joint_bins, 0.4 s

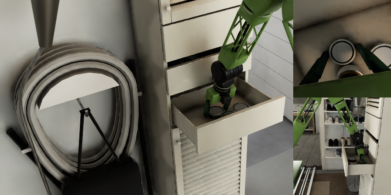R joints -3 28 124 -4 11 7, 755 39 20, 30 1 -95, 1 -100 0, 88. Torso joints 540. Camera -293 726 869, 80 -30 -52, -40 -91 -11

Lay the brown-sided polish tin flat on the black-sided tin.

128 128 128 127 128 129 115 128
